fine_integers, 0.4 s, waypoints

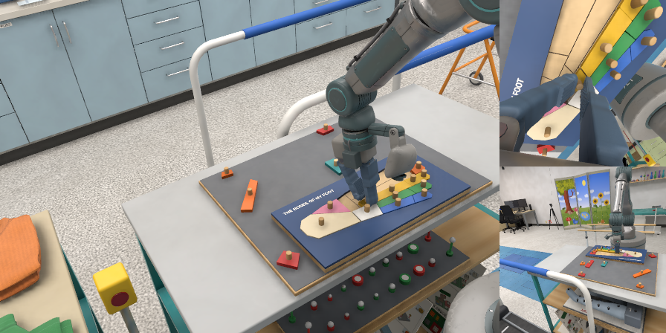R 426 10 846, -22 -5 -97, -94 -24 23, 11. Base. Camera -133 571 1508, 73 -36 -58, -51 -85 -11
42621,1038,84600,23328,-18146,-2129,1087,0,0,0

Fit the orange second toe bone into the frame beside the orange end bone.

42504,912,86554,23298,-18116,-2176,1663,6,-13,-1
